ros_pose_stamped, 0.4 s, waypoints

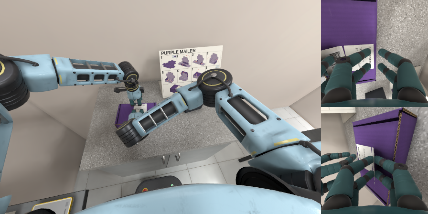R 450 48 86, 73 -8 -68, -68 7 -73, 0, tips 19 -8 130, 19 5 130, -19 5 130, -19 -7 130. L 547 51 103, 20 -2 -98, 97 -10 20, 14, tips 19 15 131, 19 -15 131, -19 -15 131, -19 15 131. Base. Camera 129 -12 569, 60 -10 -79, -16 -99 0
right_pose: {position: {x: 0.4505, y: 0.0476, z: 0.0863}, orientation: {x: -0.612, y: 0.682, z: -0.297, w: 0.267}}
right_gripper: {position: 0.0000}
right_thumb: {thumb_x: 0.0186, thumb_y: -0.0076, thumb_z: 0.1296}
right_index: {index_x: 0.0186, index_y: 0.0045, index_z: 0.1297}
right_middle: {middle_x: -0.0186, middle_y: 0.0051, middle_z: 0.1295}
right_ring: {ring_x: -0.0186, ring_y: -0.0069, ring_z: 0.1298}
left_pose: {position: {x: 0.5468, y: 0.0512, z: 0.1031}, orientation: {x: 0.739, y: 0.666, z: 0.069, w: 0.074}}
left_gripper: {position: 0.0144}
left_thumb: {thumb_x: 0.0185, thumb_y: 0.0154, thumb_z: 0.1312}
left_index: {index_x: 0.0186, index_y: -0.0151, index_z: 0.1312}
left_middle: {middle_x: -0.0186, middle_y: -0.0153, middle_z: 0.1311}
left_ring: {ring_x: -0.0186, ring_y: 0.0152, ring_z: 0.1311}
base: {forward: 0.0000, left: 0.0000, turn_left: 0.000}

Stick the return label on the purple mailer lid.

right_pose: {position: {x: 0.4501, y: 0.0478, z: 0.0854}, orientation: {x: -0.618, y: 0.677, z: -0.294, w: 0.270}}
right_thumb: {thumb_x: 0.0186, thumb_y: -0.0019, thumb_z: 0.1271}
right_index: {index_x: 0.0186, index_y: -0.0026, index_z: 0.1266}
right_middle: {middle_x: -0.0186, middle_y: -0.0039, middle_z: 0.1254}
right_ring: {ring_x: -0.0186, ring_y: 0.0031, ring_z: 0.1248}
left_pose: {position: {x: 0.5399, y: 0.0404, z: 0.0776}, orientation: {x: 0.738, y: 0.666, z: 0.069, w: 0.079}}
left_gripper: {position: 0.0151}
left_thumb: {thumb_x: 0.0185, thumb_y: 0.0152, thumb_z: 0.1312}
left_index: {index_x: 0.0186, index_y: -0.0159, index_z: 0.1315}
left_middle: {middle_x: -0.0186, middle_y: -0.0158, middle_z: 0.1308}
left_ring: {ring_x: -0.0186, ring_y: 0.0145, ring_z: 0.1307}
base: {forward: -0.0004, left: 0.0003, turn_left: 0.000}
